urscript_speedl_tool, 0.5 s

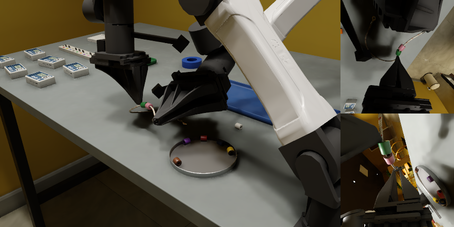R -32 291 568, -48 26 -84, 34 94 10, 11. L -77 287 646, -6 99 -15, -52 -16 -84, 0. Camera 358, -2 45 89, 100 5 0

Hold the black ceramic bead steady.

speedl(in_tool([0.000, 0.000, 0.000, 0.00, 0.00, 0.00]), a=5) # right
rq_move(226) # right
speedl(in_tool([0.000, 0.000, 0.000, 0.00, 0.00, 0.00]), a=5) # left
rq_move(255) # left
